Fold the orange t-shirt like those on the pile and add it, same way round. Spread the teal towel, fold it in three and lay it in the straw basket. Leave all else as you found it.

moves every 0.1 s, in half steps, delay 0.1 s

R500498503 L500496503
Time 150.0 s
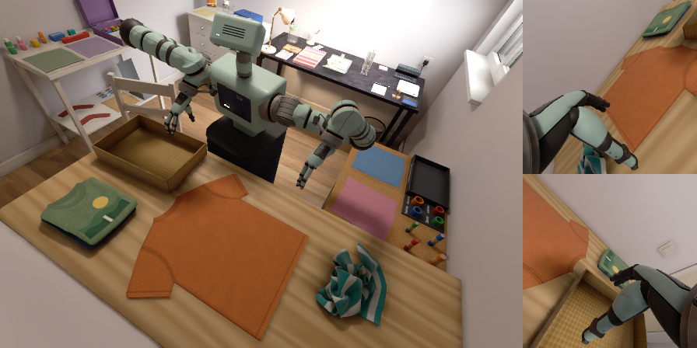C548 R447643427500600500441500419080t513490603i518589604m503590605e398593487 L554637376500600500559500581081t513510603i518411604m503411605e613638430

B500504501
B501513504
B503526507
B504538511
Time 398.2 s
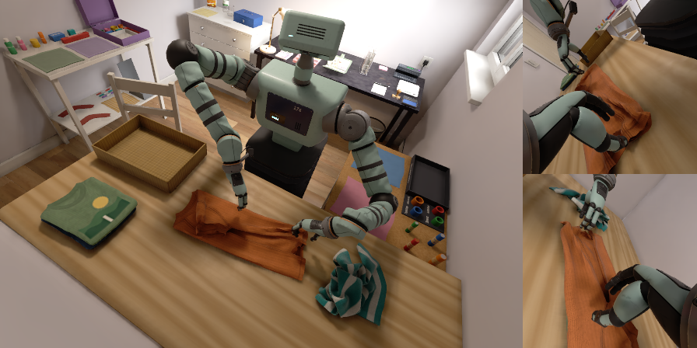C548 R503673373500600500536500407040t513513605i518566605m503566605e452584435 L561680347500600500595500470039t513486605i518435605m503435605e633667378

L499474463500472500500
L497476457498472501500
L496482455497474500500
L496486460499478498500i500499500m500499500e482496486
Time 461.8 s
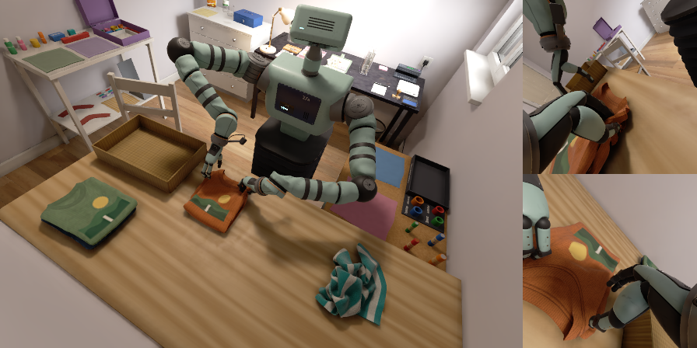C548 R476681410500600500449500414055t513505605i518574606m503573605e441598474 L510691395489599508581514443002t514464602i517449605m504450604e605650379

R500518503498500501500i500499500e501512489
R498524504496500501500i500501500e499520493
R499526506t500504500i500498500m500498500e498524491 Le498502497
R500528503498500501500t500501500i500499500m500499500
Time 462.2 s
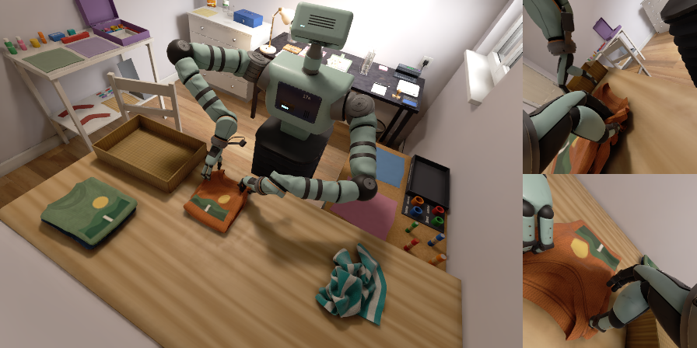C548 R476685410499600498450498414055t513505605i518574606m503573605e441600472 L510690395489599508581514443002t514464602i517449605m504450604e605649379

R500518500t500504500i500497500m500498500
R502520503t500508500i500494500m500497500
R502512503t500507500i500495500
R501510502t500504500m500497500
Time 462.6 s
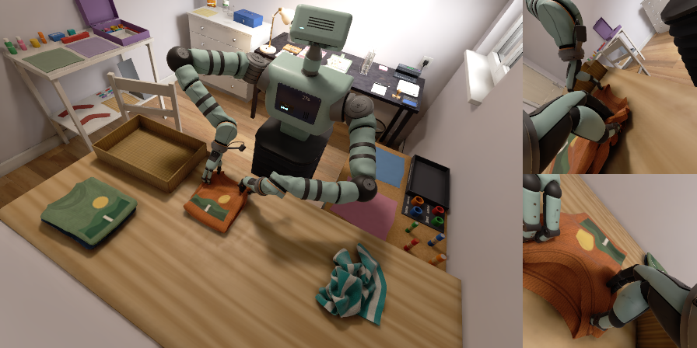C548 R476691410499600498450497414049t513509605i518571606m503571605e441605471 L510691395489599508581514443002t514464602i517449605m504450604e605649379

Rt500502500i500497500m500497500
Rt500501500
hold
hold
Rt501500500m500499500
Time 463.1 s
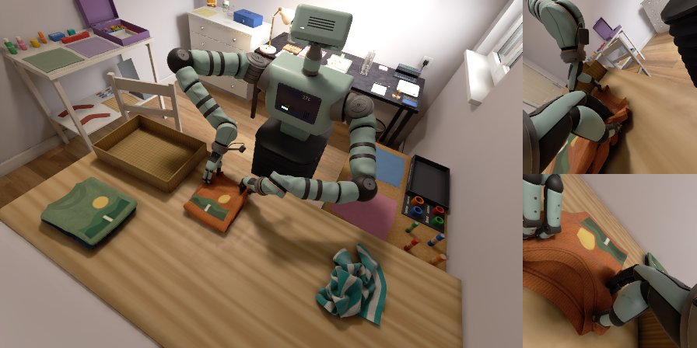C548 R476692410498600497450497414045t512511605i518570605m503568605e441606470 L510691395489599508581514443002t514464602i517449605m504450604e605649379

hold
Rt501498500i500499500m500501500
Rt500497500i500501500m500503500
Rt500496500i500502500m500504500
Rt500496500
hold
R500502500t501499500i500499500m500499500
Rt501504500i500497500
Rt501510499i500494500m500497499
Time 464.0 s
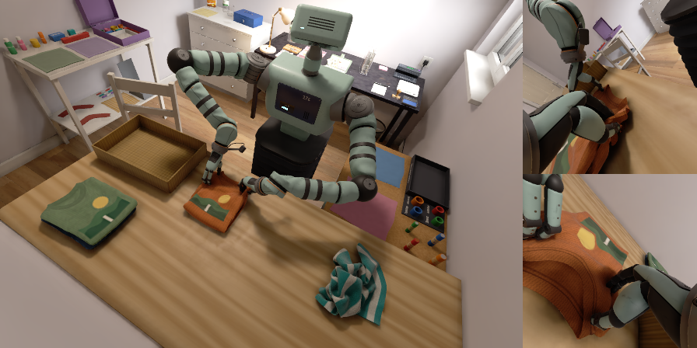C548 R476692410499600497450497414049t512508605i518570605m503570605e441606470 L510691395489599508581514443002t514464602i517449605m504450604e605649379

Rt501516498i500491499m500495499
Rt501522496i500485498m500492499
R501504502t501515497i500487498
Rt501508499m500494500
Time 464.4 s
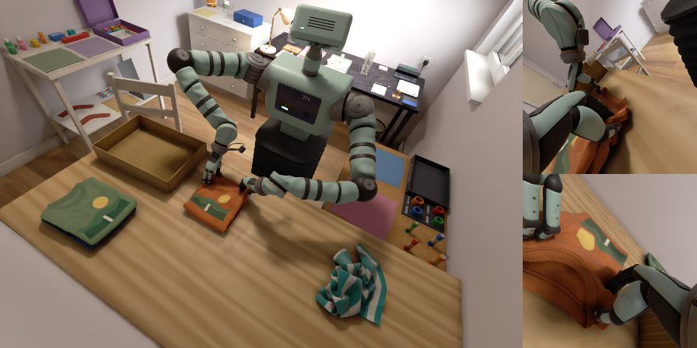C548 R476692410498600497450497414031t513521603i518565605m503565604e441606470 L510691395489599508581514443002t514464602i517449605m504450604e605649379

R500502503t500501500i500494500m500496500
R498502501m500498500
Rt500496501i500498500m500501500
Rt500492502i500501501m500503501
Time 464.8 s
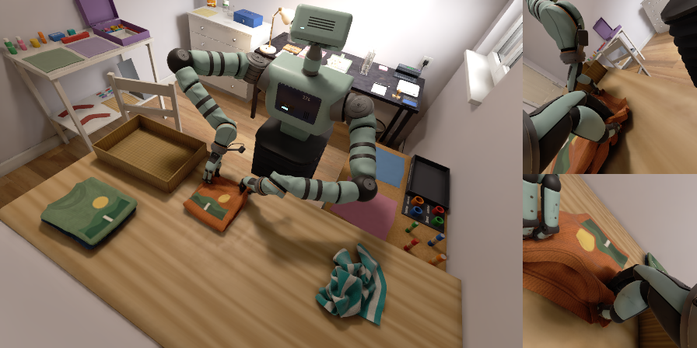C548 R475692410499600497450497414022t513525603i518561605m503559604e441606470 L510691395489599508581514443002t514464602i517449605m504450604e605649379

Rt500491502i500503501m500504501
Rt500492501
Rt500494500i499503500
Rt499495500
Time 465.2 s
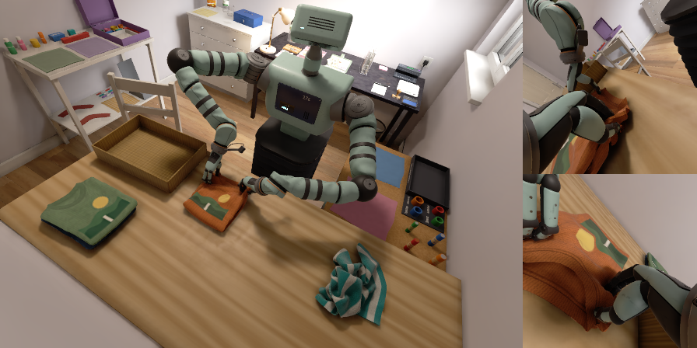C548 R475692410499600497450497414032t513517605i518561605m503563605e441606470 L510691395489599508581514443002t514464602i517449605m504450604e605649379

Ri499503500
Rt500504500i500499500m500499500
R498504501t501513498i500494499m500496499
Rt502522495i500488498m500493498
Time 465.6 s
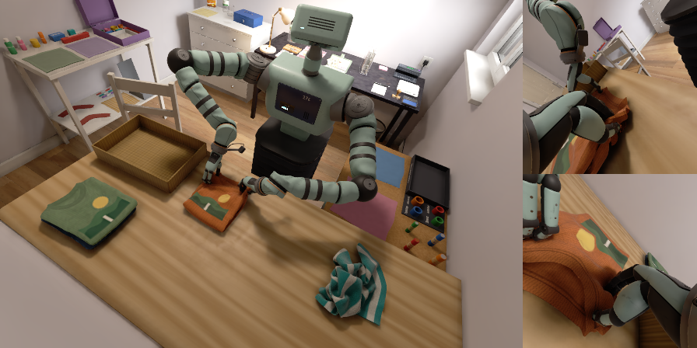C548 R475692410499600497450497414035t513515605i517562605m503563605e441606470 L510691395489599508581514443002t514464602i517449605m504450604e605649379

Rt502524493i500485497m500492498
R501502502t502521493i499485496m500493498
R501502502t501512496i499488497m500496499
Ri499488497m500497499
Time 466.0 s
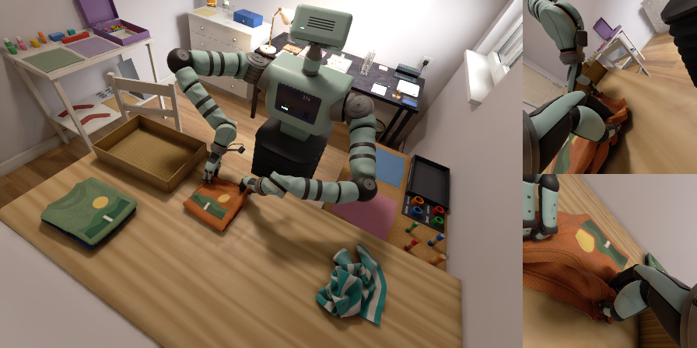C548 R475692409499600497450497414012t513531601i517556604m503555603e441606470 L510691395489599508581514443002t514464602i517449605m504450604e605649379

R500504503t501507498i500490498m500497500
R498504501t502512496i500487497m500496500
hold
Rt502517493i499484495m500494498
R500504500t502518493i499483495
Rm500495498
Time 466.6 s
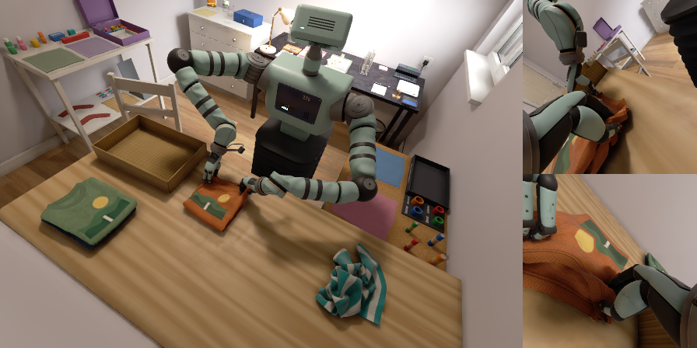C548 R475692409498600497450497414010t513531602i518555605m503552604e441606470 L510691395489599508581514443002t514464602i517449605m504450604e605649379

Rt503518492i500483494m501495498
R498506501t504519492i500483494m501495499
Rm501495499
Ri499483494
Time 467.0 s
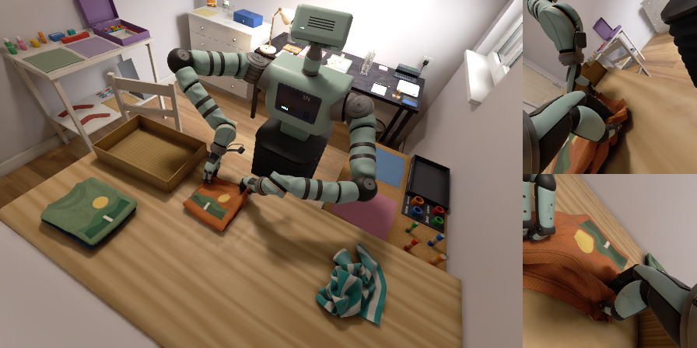C548 R475692408498600497450497414008t512532602i518553605m504551603e441606470 L510691395489599508581514443002t514464602i517449605m504450604e605649379

R500506500t503520491i499483494m500494498
Ri499482494
R500506500t503521491
Rm500494498
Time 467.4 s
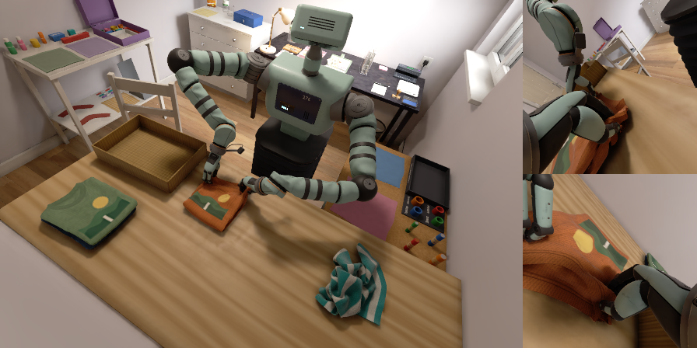C548 R474692408498600497449497414007t512531603i518552605m504550604e441606470 L510691395489599508581514443002t514464602i517449605m504450604e605649379

Ri498483493
Rt504522490i498483493
Rm500494497
hold
R500502503 L498494501
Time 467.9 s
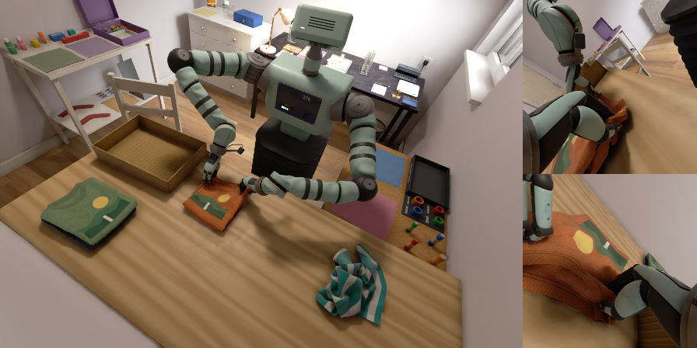C548 R474692408498600497450497414007t511531603i517551605m503549604e441606470 L510691395489599508581514443002t514464602i517449605m504450604e605649379

R500494500 L499488498
R499484498 L499480496
R499472498 L499472496500498500500
R500464497 L499466496
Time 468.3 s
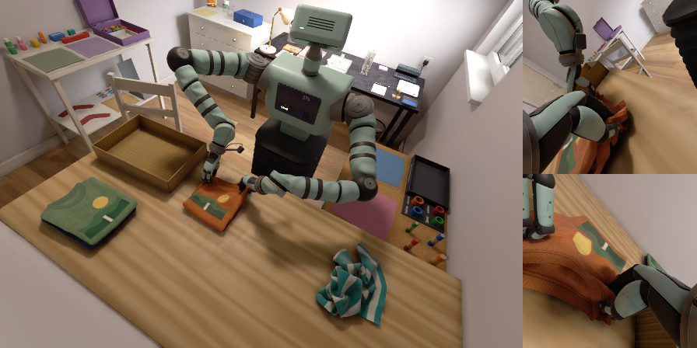C548 R474689407499600498450497414006t512532603i517551605m503549604e441603471 L510687394489599508581514443002t514464602i517449605m504450604e605647378

R500460497i500482493 L499464496498498501500
R502462499 L499468498500496500500
R502468499e507478502 L499472498
R500474497t504522490m501493497 L499478496
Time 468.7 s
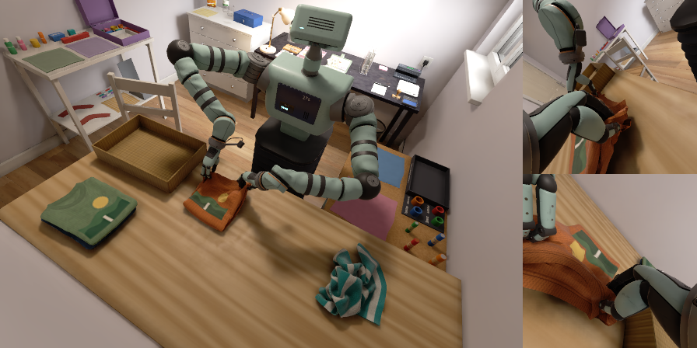C548 R474681407499600498450497414006t512532603i518551605m503549604e441598473 L509680393489599508582514445002t514464602i517449605m504450604e604643377

R500480497 L499484496
R502486499 L500488500500498503500
hold
L501496502500500500500
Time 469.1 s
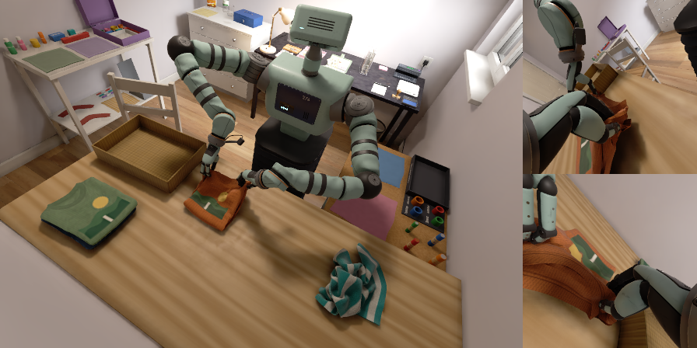C548 R474679406499600498450497414006t513532603i518551605m504550604e442596474 L509678392488599508583514445002t514464602i517449605m504450604e605642376

hold
hold
hold
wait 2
R500486500 L500486497500498500500
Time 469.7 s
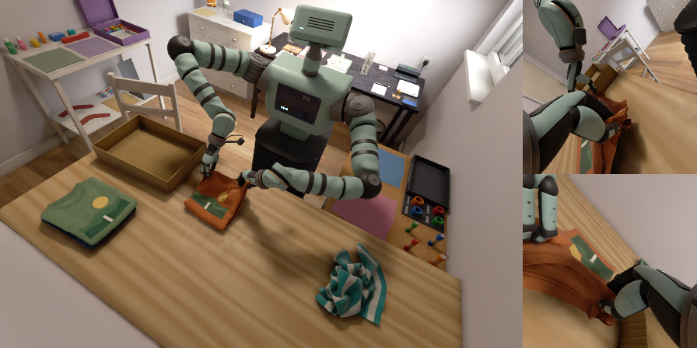C548 R474679406499600498450497414006t513532603i518551605m504550604e442596474 L509678392488599508582514445002t514464602i517449605m504450604e604642376

R498472497500498500500 L497470492
R495460491 L495456486500496500500
R493450488498496501500 L491446482500494500500
R492446486498494501500 L490440480500494500500m500506498
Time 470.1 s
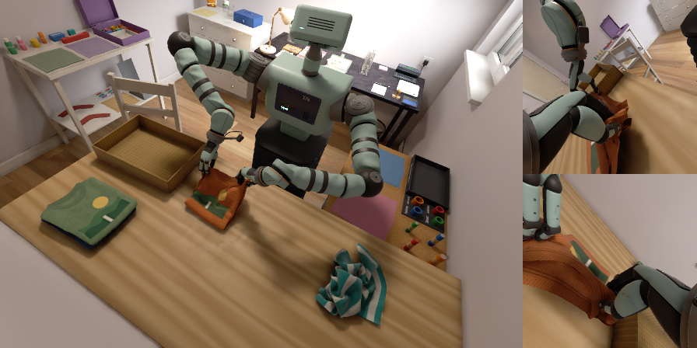C548 R473672404499600498451497413006t513532603i518551605m504550604e442594475 L508671389488599508584514447002t514464602i517449605m504450604e603639376

R492446486 L489438483498494501500
R492444486500496500500t503522490 L489440483498494501500
R493444485500494500500 L491440482500494500500
R492444483498494501500e507478509 L491438485500492500500i500515494
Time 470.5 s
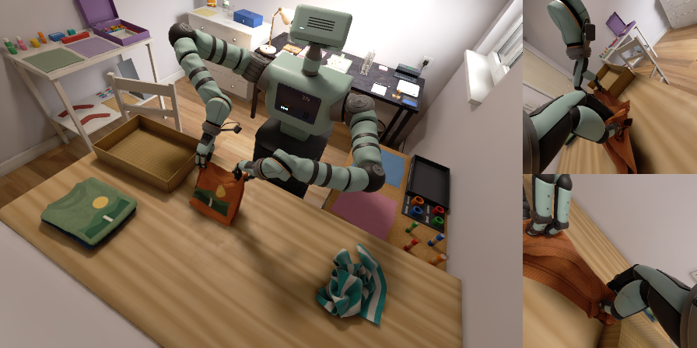C548 R470659400499600497455497411006t513532603i518551605m504550604e443587480 L505657384488599507586514452002t514464602i517449605m503450604e600629374

R491444482498494501500e509476508 L492438486501490502500
R491444482498494501500 L493438488500490503500
R492442481498492501500 L493438488500490503500
R492442481497492500500 L492438486501488502500
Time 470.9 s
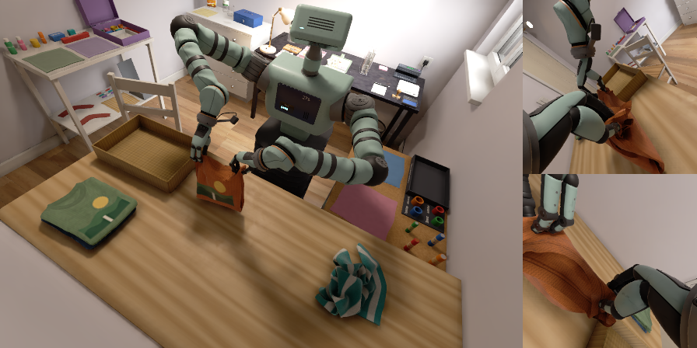C548 R468649396498600497459496409006t513532603i518551606m504550604e444583482 L502645381486599506589515457002t514464602i517450605m503450604e599623374

R490442480496492501500 L493438488501488502500
R488444479497492502500 L491438489500488503500
R491444479498494501500t503522490 L493438491500490503500
R492446481498494501500 L495444491500490503500
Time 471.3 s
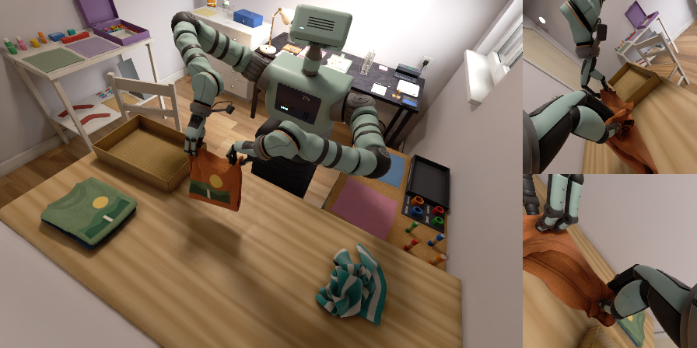C548 R465635390498600495465494407006t513532603i518551606m504550604e446580483 L500630378484599506593517466002t513464602i517450605m503450604e596613375

R494454482498494501500 L497452492498490501500
R495466486497496500500i498481492 L499462496500494500500
R497474492497496500500m500492497 L499472498501496502500
R498484497498498501500
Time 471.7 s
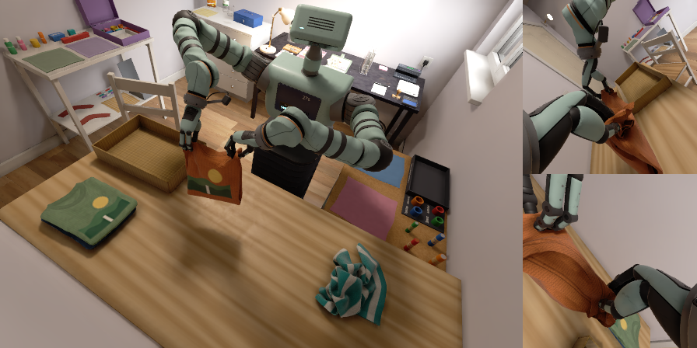C548 R464628387498600493468493406006t513532603i515552605m504549604e446580482 L499622376484599505594517471002t513464602i517450605m503450604e595609376

R500494500 L501494502
Rt503523489
hold
hold
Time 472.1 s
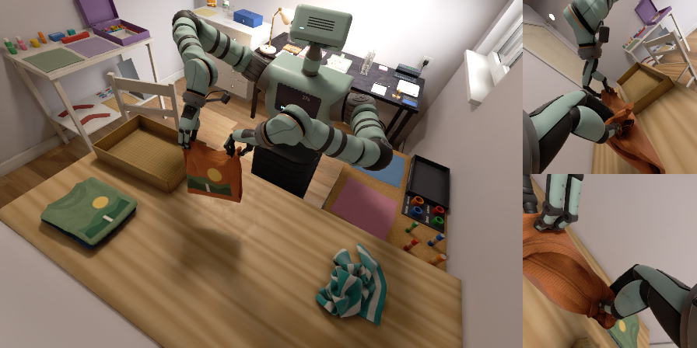C548 R464627387498600493468493405005t513532603i513551605m503548604e446580482 L499622376483598505594518472002t513464602i517450605m503450604e595608376

hold
hold
L504498502
Le500496500
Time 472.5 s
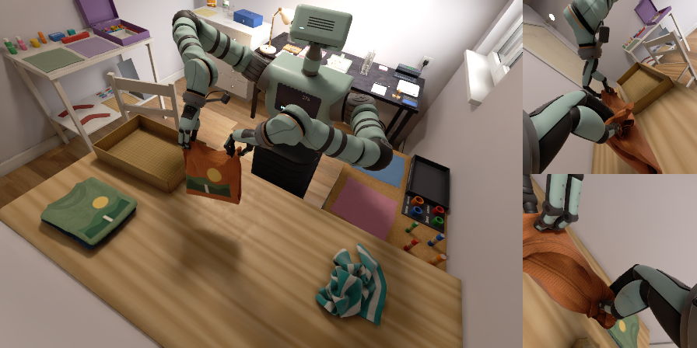C548 R464627387498600493468493405005t513532603i513551605m503548604e446580482 L499622376483598505594518472002t513464602i517450605m503450604e595608376

hold
hold
hold
hold
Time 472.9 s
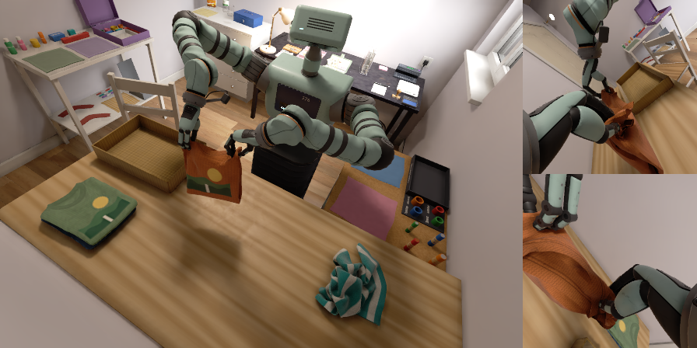C548 R464627387498600493468493405005t513532603i513551605m503548604e446580482 L499622376483598505594518472002t513464602i517450605m503450604e595607376

hold
hold
hold
hold
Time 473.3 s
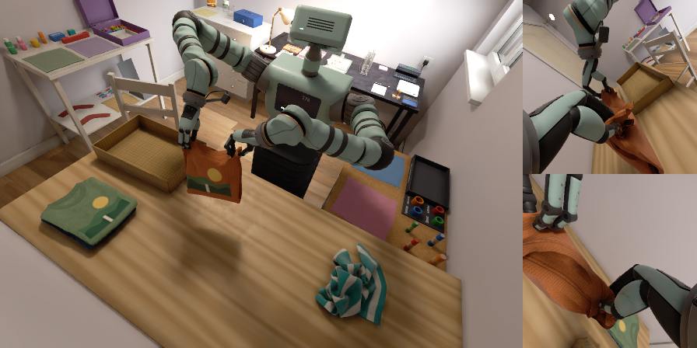C548 R464627387498600493468493405005t513532603i513551605m503548604e446580482 L499622376483598505594518472002t513464602i517450605m503450604e595607376

hold
B500495502
B501486506
B503476511
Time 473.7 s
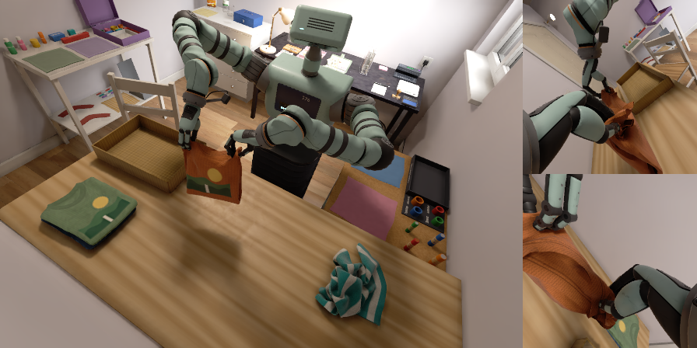C548 R464627386497600493469493405005t513532603i513551605m503548604e444580483 L499622376483598505594518473002t513464602i517450605m503450604e594607377

B505466514
B506458518
B507451521
B508444524
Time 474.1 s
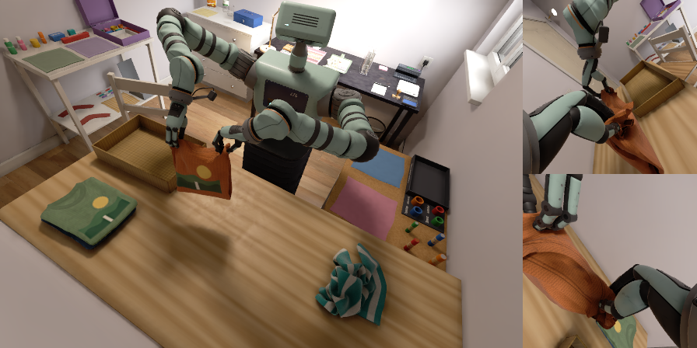C548 R453627388498600493473493404005t513532603i513551605m503548604e433580483 L489622379483598504596518477002t513464602i517450605m503450604e586607383

B509440526
B509437527
B509435527
B509434528
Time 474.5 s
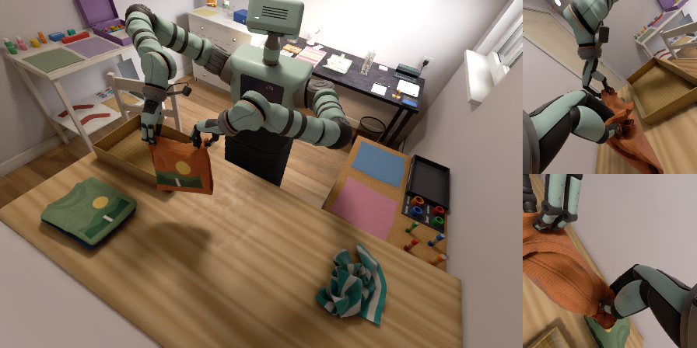C548 R433627388499600493482493402005t513532603i513551605m503548604e402580480 L470622383482598503597518486002t513464602i517450605m503450605e565607397

B509436528
B509439526
B509443524
B508449522
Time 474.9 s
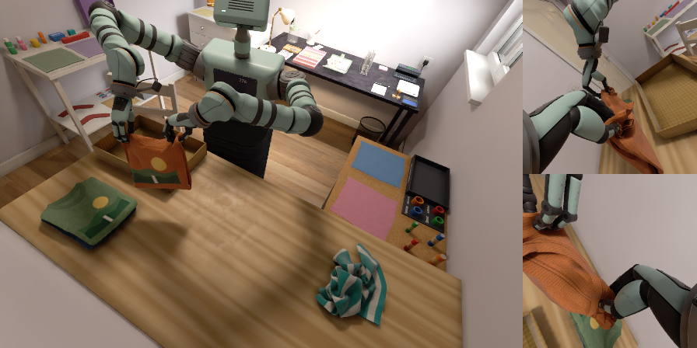C548 R417627388500600493490493401005t513532603i513551605m503548604e383580478 L454622385483598501598517493002t513464602i517450605m503450605e551607405

B506456519
B504464515
B503472512
B503482508
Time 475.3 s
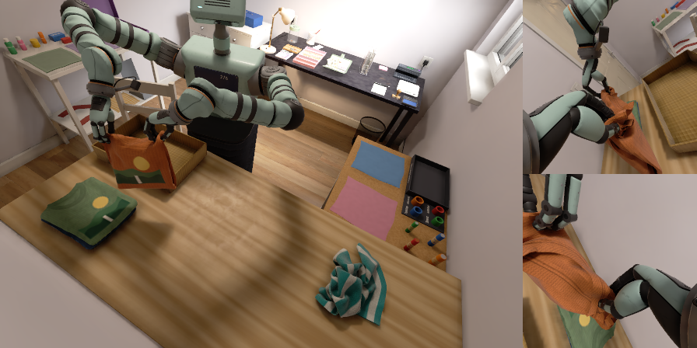C548 R405627386500600493495493400005t514532603i513551605m503548604e365580474 L442622385483598501598517498002t513465602i517450605m503450605e537607411

B501492504
hold
hold
hold
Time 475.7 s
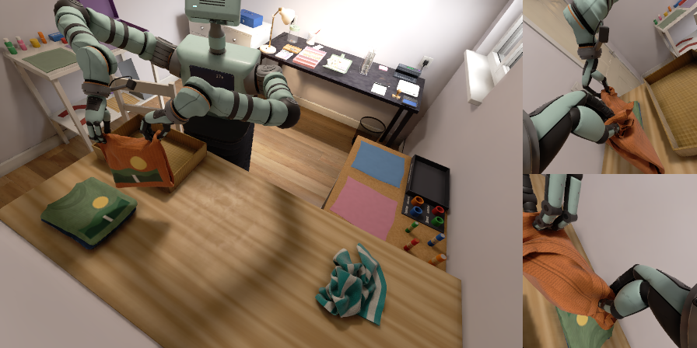C548 R404627386500600493496493400005t514532603i513551605m503548604e361580472 L441622385482598500598518500002t512465602i517450605m503450605e534608413

hold
hold
hold
hold
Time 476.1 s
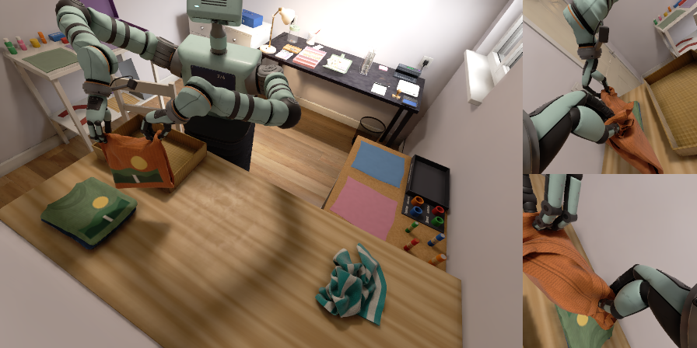C548 R404627386500600493496493400005t514532603i513551605m503548604e361580473 L441622386482598500598518499002t512465602i517450605m503450605e534607413

hold
hold
hold
hold
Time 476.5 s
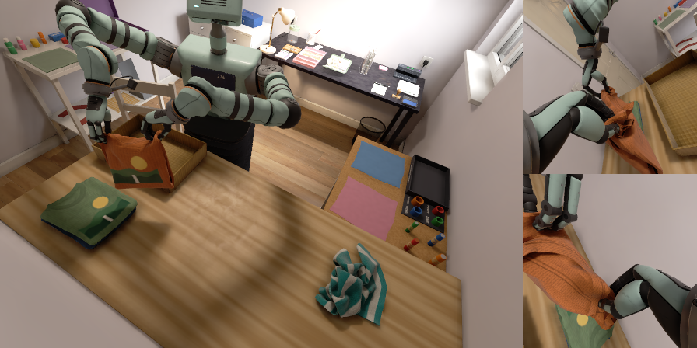C548 R404627386500600493496493400005t514532603i513551605m503548604e361580473 L441622385482598500598518500002t512465602i517450605m503450605e534607413

R500494503 L500496503
Re500512497 L500494503e495506496
Re500520497 Le494512495
Re500524497 Le494516492
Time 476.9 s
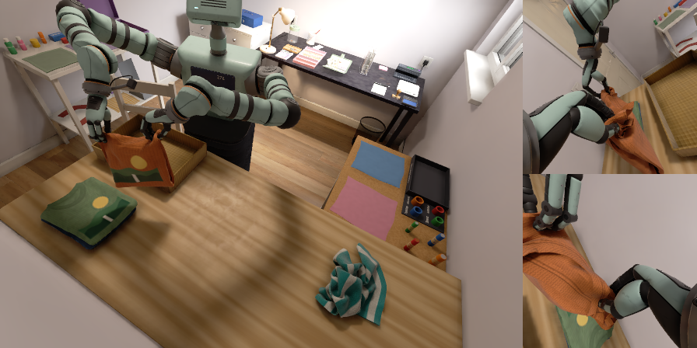C548 R404627386500600493496493400005t514532603i513551605m503548604e361580473 L441622386482598500598518500002t512465602i517450605m503450605e533608412

R501492502e500522497 L502492503e494514492
Re499526496 Le494518492
Re499530496 Le491518492
Re499534493 Le490520490
